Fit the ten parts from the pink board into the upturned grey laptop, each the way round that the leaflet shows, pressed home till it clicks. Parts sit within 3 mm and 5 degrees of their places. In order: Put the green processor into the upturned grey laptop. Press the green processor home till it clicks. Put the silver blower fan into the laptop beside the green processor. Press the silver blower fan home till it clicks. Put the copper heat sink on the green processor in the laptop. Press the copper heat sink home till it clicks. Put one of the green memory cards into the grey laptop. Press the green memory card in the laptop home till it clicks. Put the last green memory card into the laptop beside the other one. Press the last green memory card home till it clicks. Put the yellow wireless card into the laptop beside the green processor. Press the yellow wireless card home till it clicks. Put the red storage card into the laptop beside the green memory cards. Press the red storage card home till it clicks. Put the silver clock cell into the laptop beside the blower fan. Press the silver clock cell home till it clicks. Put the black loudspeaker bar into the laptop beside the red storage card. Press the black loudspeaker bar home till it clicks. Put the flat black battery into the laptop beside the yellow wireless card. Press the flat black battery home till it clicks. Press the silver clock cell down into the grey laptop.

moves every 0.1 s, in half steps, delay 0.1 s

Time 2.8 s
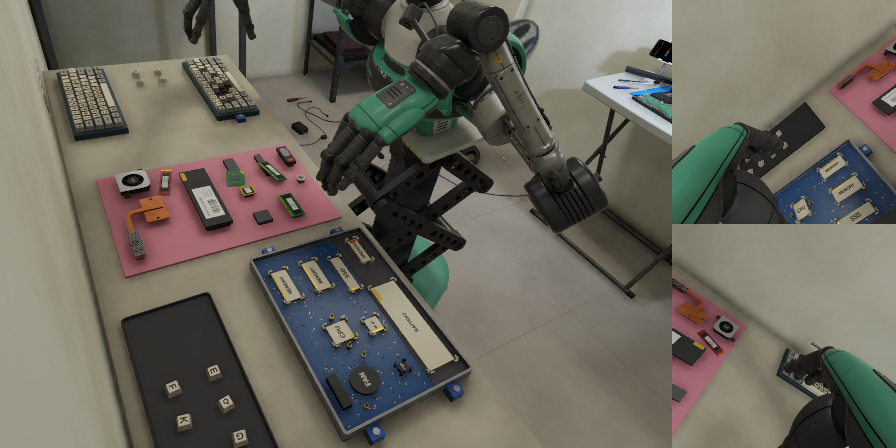C542 R457596484500600500411500455096t515488623i521606624m504606625r487607622l472604602e465575576 L522593381500600500590500544096t515512623i521394624m504394625r487393622l472396602e605604393

hold
R501490501 L501492501
R504474502e502492496 L504474502e504478502
R504456502499500501500e506480495 L504456502499500501500e507458505
R504446502e510466496 L504444502e511440506
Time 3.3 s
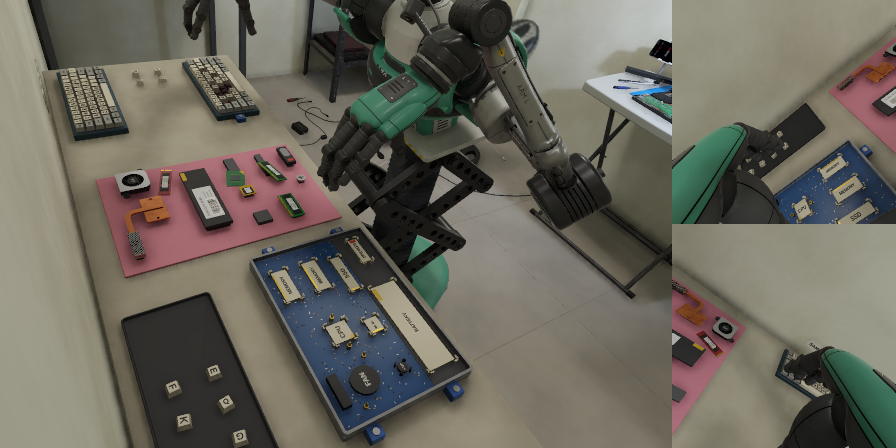C542 R457593484500600500411500455096t515488623i521606624m504606625r487607622l472604602e465574576 L523589381500600500590500544096t515512623i521394624m504394625r487393622l472396602e605601393

R503452503e511464498 L503452503e514438507
R497462500e510466499 L497462500e511446506
R495480497502500499500e507476499 L493478498502500499500e505466506
R495500497e503494497 L493496498e498488501
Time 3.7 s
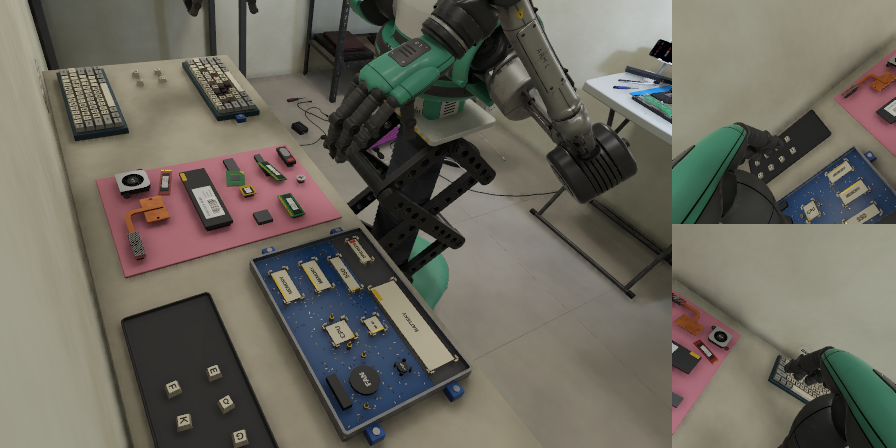C542 R458583484499600499411499455096t515488623i521606624m504606625r487607622l472604602e467567575 L523580382500600499590501544096t515512623i521394624m504394625r487393622l472396602e608589394

hold
hold
hold
hold
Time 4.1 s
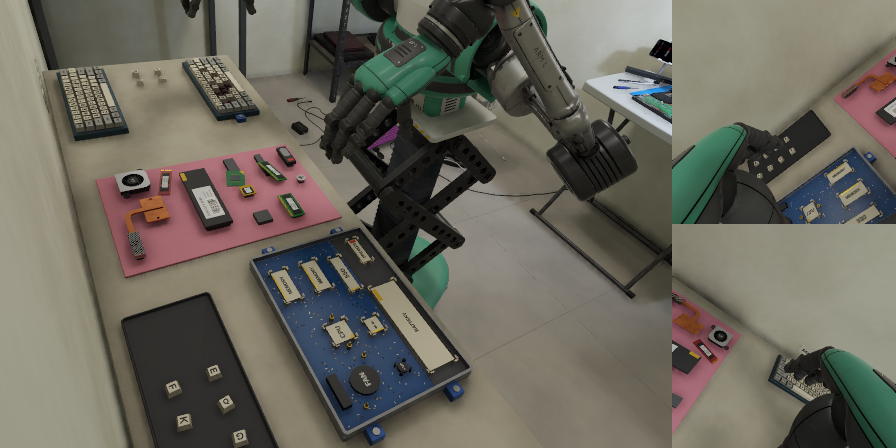C542 R457584484500600500411500455096t515488623i521606624m504606625r487607622l472604602e467566575 L522580381500600500590500544096t515512623i521394624m504394625r487393622l472396602e608588394

hold
Li499500500m500513500r500505501
Li496500500m500539491r500528499l501515506
Li495500500m501556468r501559478l505546502
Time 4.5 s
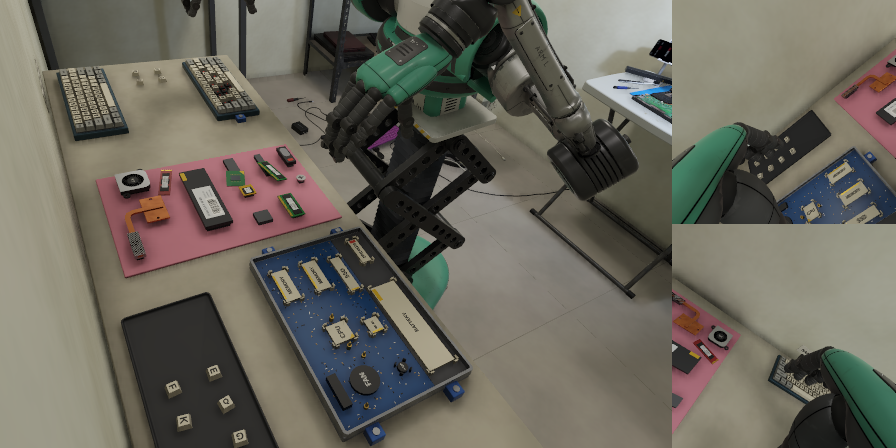C542 R457583484500600500411500455096t515488623i521606624m504606625r487607622l472604602e467566575 L522580381500600500590500544096t515512623i520394624m504403625r487397622l472396603e608587394

Li496500500m502544454r502557452l507562477
Lm502520462r503531449l505545453
Lr501507469l502516461
Lm500501494l500500480
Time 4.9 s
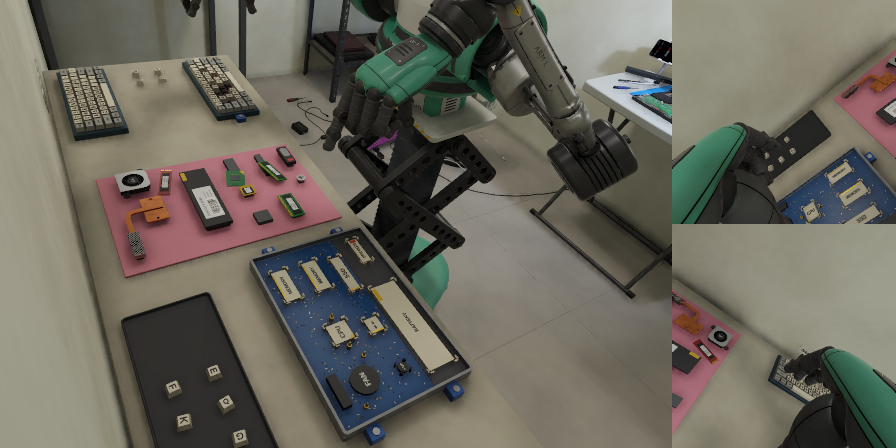C542 R457583484500600500411500455096t515488623i521606624m504606625r487607622l472604602e467566575 L522580381500600500590500544072t515512623i516395624m506456576r490460569l478462566e608587394

Ll501500496
L495502504t500496501i499509501r500500499l501500497
L486510515501502502500t500490501i499515501
L474522531504504502500t500488501i500515501
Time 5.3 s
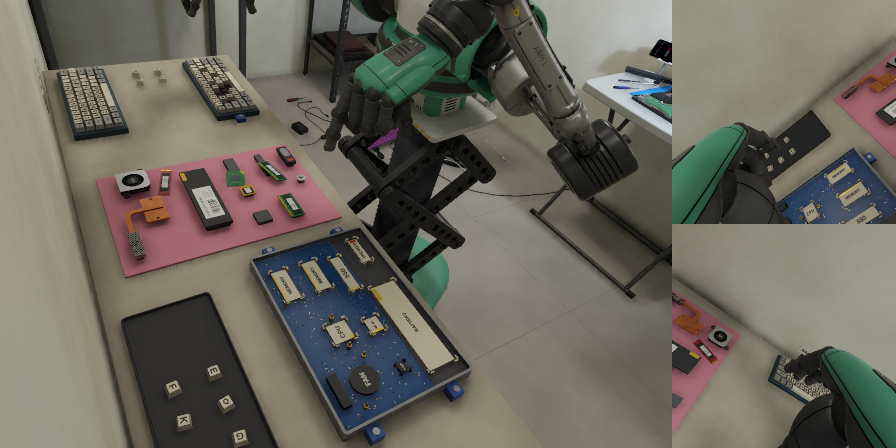C542 R457583484500600500411500455096t515488623i521606624m504606625r487607622l472604602e467566575 L521581383500600500590500544062t515507624i515405625m506457575r490460566l479462560e607588394

L457538548508506503500t500487500i500513500
L443548563510508505500t500488500i500513500
L436556572510510505500t500488500i500505500
L432558578510510505500t500494500
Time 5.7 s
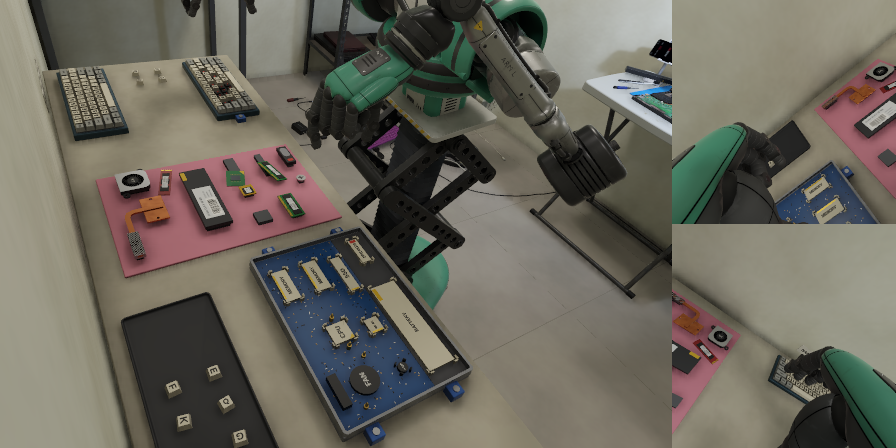C542 R457583484500600500411500455096t515488623i521606624m504606625r487607622l472604602e467566575 L512589393498600505592500540040t515493624i515419625m506457575r490460566l479461560e605590394

L431560579511508506500t500490500i501511499m500500499r500499499l500499499
L430558577512508505500t500501500i500501500r500499500l500499500
L430560577512510505500t500497500i500501500
L430560577511510504500i500497500
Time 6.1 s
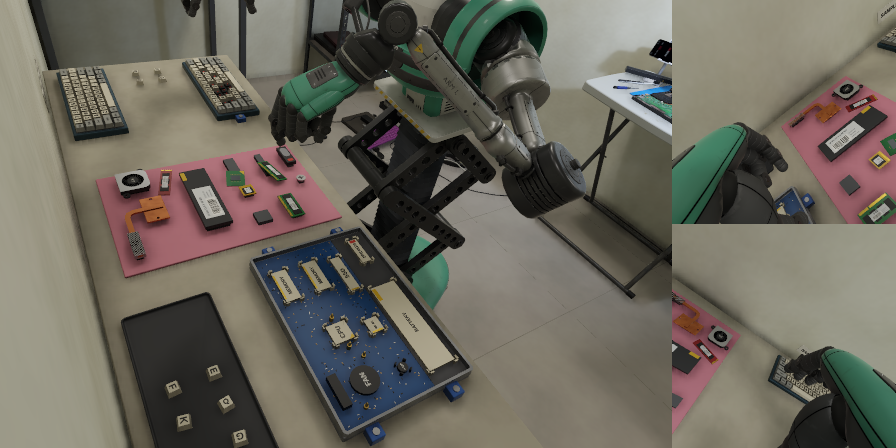C542 R457583484500600500411499455096t515488623i521606624m504606625r487607622l472604602e467566575 L498601409496599513594499534032t515487624i515423625m506457574r490459566l478461560e594599394

L431560579511510504500
L431560579512510505500
L430560577512508505500
L433562575510508505500
